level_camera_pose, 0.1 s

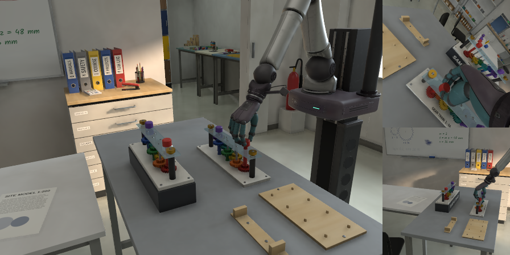R 181 404 980, 4 100 5, -77 6 -63, 22, tips 15 32 124, 22 68 125, 4 69 125, -13 63 121, -28 65 109. Base. Camera 532, -1 34 94, 100 4 0
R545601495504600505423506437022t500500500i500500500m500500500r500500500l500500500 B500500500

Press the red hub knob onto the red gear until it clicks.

R546602495498600500422499437007t502521493i498484495m500492497
